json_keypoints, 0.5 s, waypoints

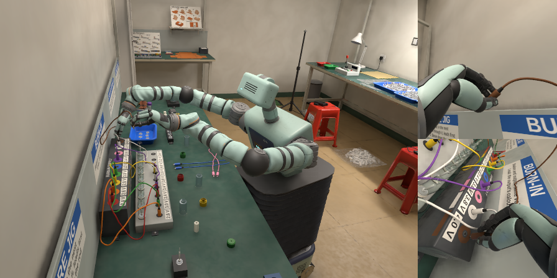R 753 -338 159, 36 -16 -92, 53 84 6, 4, tips 12 30 104, 21 46 106, 5 47 105. L 756 7 351, 89 -31 -33, -44 -43 -79, 7, tips 12 -30 104, 20 -49 105, 5 -49 105. Base. Camera 965 901 747, -44 -78 -45, -88 47 5
{"right": {"points": [709.6, -318.7, 268.6, 746.8, -348.5, 157.8, 759.6, -328.3, 159.3], "thumb": [11.5, 30.0, 104.4], "index": [20.7, 46.3, 106.2], "middle": [4.7, 46.9, 104.9]}, "left": {"points": [649.3, 43.4, 391.1, 750.5, 0.9, 340.7, 762.3, 12.4, 361.7], "thumb": [11.6, -29.7, 104.4], "index": [19.6, -49.0, 105.0], "middle": [4.7, -49.2, 105.3]}, "base": [0.0, 0.0, 0.000]}

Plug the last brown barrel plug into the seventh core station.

{"right": {"points": [710.6, -321.2, 260.9, 745.2, -343.2, 147.6, 755.9, -326.4, 149.4], "thumb": [13.6, 43.7, 99.6], "index": [18.6, 36.6, 102.1], "middle": [4.9, 41.8, 102.5]}, "left": {"points": [649.5, 42.5, 391.0, 752.1, 1.5, 343.2, 761.0, 10.1, 359.0], "thumb": [13.4, -45.9, 98.4], "index": [18.2, -40.4, 101.9], "middle": [5.0, -41.5, 101.5]}, "base": [0.2, -0.6, 0.000]}
